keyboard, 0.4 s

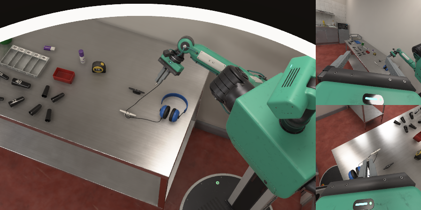R 55 1513 1019, -55 69 -46, -70 -8 71, 7. L 25 1117 242, -50 13 85, 86 -2 51, 110. Camera 1750, 3 86 51, 100 -3 0

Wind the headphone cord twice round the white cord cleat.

R> d58 f39 s73 i1 q15 l3 x7
